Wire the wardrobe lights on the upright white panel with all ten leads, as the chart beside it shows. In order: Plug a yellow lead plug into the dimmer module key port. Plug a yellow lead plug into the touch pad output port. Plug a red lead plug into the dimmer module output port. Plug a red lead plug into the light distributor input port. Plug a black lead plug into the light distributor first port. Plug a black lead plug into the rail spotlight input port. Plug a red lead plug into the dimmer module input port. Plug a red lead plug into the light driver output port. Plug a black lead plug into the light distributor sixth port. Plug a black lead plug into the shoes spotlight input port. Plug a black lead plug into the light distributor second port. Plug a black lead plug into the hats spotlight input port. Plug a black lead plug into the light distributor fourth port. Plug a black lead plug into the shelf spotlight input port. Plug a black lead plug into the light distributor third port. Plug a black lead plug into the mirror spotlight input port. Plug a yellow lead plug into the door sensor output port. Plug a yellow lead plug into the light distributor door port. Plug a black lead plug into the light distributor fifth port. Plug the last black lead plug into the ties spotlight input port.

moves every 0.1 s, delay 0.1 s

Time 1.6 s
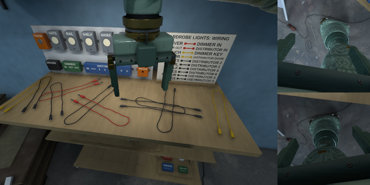C538 R502547309500600500598500519110e574499300 L428526275500600499598500519110e378501235 E489538

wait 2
L501500500500500499500
L503501500500499498500
L506503500500498497500e499502500
R500499499 L508504500499498495500e499502500
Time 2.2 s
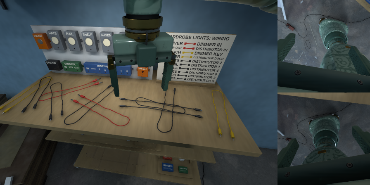C538 R502548309500600500598500519110e574499300 L429526275502600499598498520110e377502235 E489538

L511504500499497493500e498503500
L514504499498496491500e497505501
L517504499498495489500e497506501
L521504499497493486500e496508501
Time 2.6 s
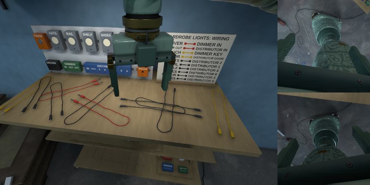C538 R502547309500600500598500519110e574499300 L434528275513599497596488525110e377503235 E489538

L525503498495491484500e496508501
L529500497493490482500e495509501
L532497496491488479500e495510501
L536492495488485476500e494512500
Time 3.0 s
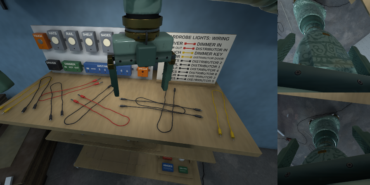C538 R502547309500600500598500519110e574499300 L445529274536593492587470539110e375506236 E489538

L538486494484483474500e494512500
L538479495480481472500e494513500
L538472497475479471500e494513500
L535465499469477470500e494514499
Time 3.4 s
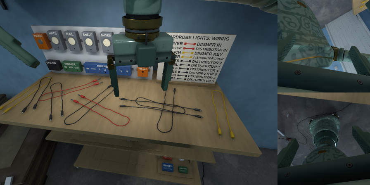C538 R502548309500600500598500519110e574499300 L461522272569570485559456568110e373511236 E489538

L530457504464476468500
L523452511458476467500
L514449519452477467500
L505450528447478466500
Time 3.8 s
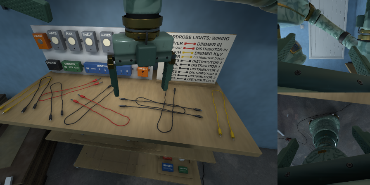C538 R502547309500600500598500519110e574499299 L472504275596525488515489598110e371516236 E489538

L495454537443479466500
L484463546440481465500
L475475554437483465500
L468490560435484464500
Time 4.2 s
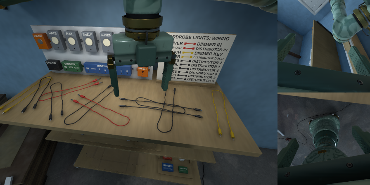C538 R502547309500600500598500519110e574499300 L469487292596479517501566576110e369521235 E489538

L463506562435484464500
L459523560436484465500
L458538555440483466500
L458551549444481469500e498514499
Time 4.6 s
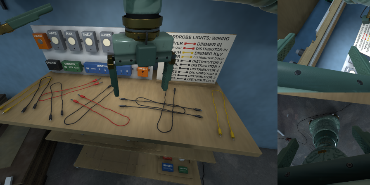C538 R502547309500600500598500519110e574499299 L454491317574474562536593497110e367526233 E489538

L457559541448480472500
L458562530453478475500
R501500499 L460566520456477479500
L461564512460477482500
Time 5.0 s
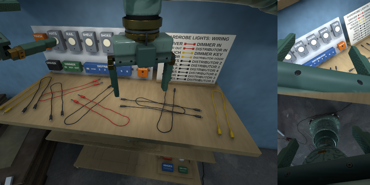C538 R502548309500600500598500519110e574499300 L439513332550502587570558458110e366531232 E489538

L462562504464477485500e500505501
L465558496467477488500e499505501
L468554490470477491500e501504504
L470547486473478493500e500502502
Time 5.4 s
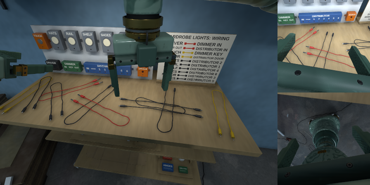C538 R502547309500600500598500519110e574499299 L422542334523546586594514468110e366532232 E489538

L473542483476479494500e500503502
L476537481478481496500e500501502
L478532480481483497500e500503501
L481526481483485498500e500503502
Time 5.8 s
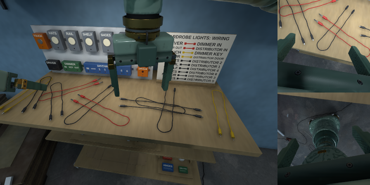C538 R502547309500600500598500519110e574499299 L411559327505571570600499494110e366534232 E489538

L484521482486487499500
L486516485488489500500
L489512487491491501500
L492510489493493501500
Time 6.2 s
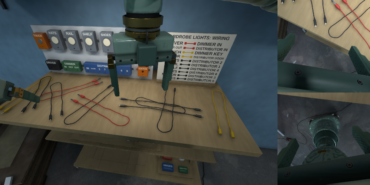C538 R502547309500600500598500519110e574499299 L405567320495583555599498512110e366534232 E489538

L494507492495495501500
L496504495497497500500
L499501498498499500500
hold
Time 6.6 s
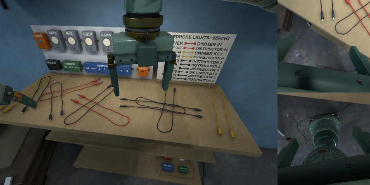C538 R502547309500600500598500519110e574499299 L402570317491586549598500519110e366534232 E489538

hold
hold
hold
L500499499
hold
L500499499
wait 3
R499500499499500501500
R497501496498499502500
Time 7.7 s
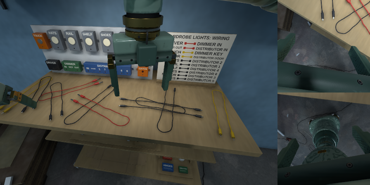C538 R502547309500600500598500519110e574499299 L402570317491587549598500519110e366534233 E489538

R494502493497499503500e500501501
R490503491495498505500e500500501 Le499503501
R487503488493498507500e500501501
R484504485491498509500e501505503
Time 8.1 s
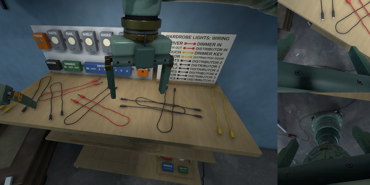C538 R499548307496600496598505521110e574500300 L402570317491587549598500519110e366534233 E489538

R481503482489498511500e501506503
R478500478487498513500e501507504
R475498476485500514500e501507504
R472495474484501516500e501507504
